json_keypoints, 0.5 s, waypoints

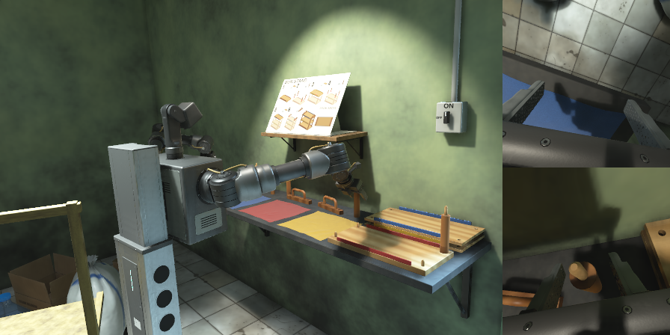R 770 -352 895, 70 -6 -71, -9 -100 0, 61. L 503 385 854, 0 0 -100, 0 100 0, 110. Base. Camera -683 -1139 1368, 69 70 -19, 70 -71 -6
{"right": {"points": [685.4, -344.6, 980.3, 773.5, -311.5, 895.6, 766.3, -392.0, 895.3]}, "left": {"points": [502.7, 384.7, 974.0, 502.7, 449.7, 853.9, 502.8, 319.7, 854.0]}, "base": [0.0, 0.0, 0.000]}

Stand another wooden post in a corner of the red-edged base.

{"right": {"points": [685.1, -344.4, 980.0, 771.3, -334.5, 895.4, 768.3, -368.7, 895.2]}, "left": {"points": [502.6, 384.7, 974.0, 502.5, 449.6, 854.0, 502.6, 319.6, 854.1]}, "base": [-0.2, 0.0, 0.000]}
